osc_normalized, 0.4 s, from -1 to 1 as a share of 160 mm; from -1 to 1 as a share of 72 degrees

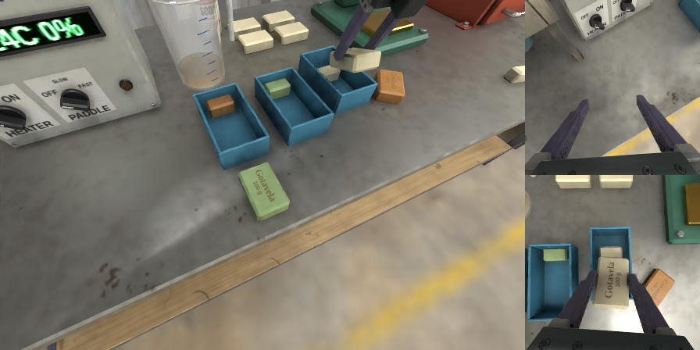R 455 -352 102, 35 -4 -94, -12 -99 -1, 54. L 352 317 159, 38 -17 -91, -44 -90 -1, 80. Camera 162 -28 316, 47 -21 -86, -42 -91 0

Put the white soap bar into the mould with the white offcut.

[0.009, 0.004, -0.127, -0.004, 0.004, 0.064, -0.11, 0.000, 0.000, 0.000, 0.000, 0.000, 0.000, -1.00]
